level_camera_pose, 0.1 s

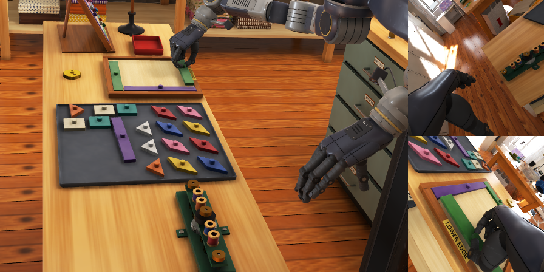R 10 794 1852, -6 100 -1, -77 -6 -64, 3, tips 18 34 106, 19 58 108, 6 45 66, -10 41 58, -22 41 53. L 281 575 890, 0 100 0, 97 0 23, 96, tips 15 12 123, 21 -106 124, 4 -106 125, -13 -107 122, -28 -104 102. Base. Camera 827, 5 49 87, 99 -10 0
R502699713494600499423494436003t500500500i500500500m500500500r500500500l500500500 L570644473500600500597500523096t500500500i500500500m500500500r500500500l500500500 B500500500

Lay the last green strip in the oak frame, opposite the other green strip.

R503700713494600499423495436000t500502498i501496498
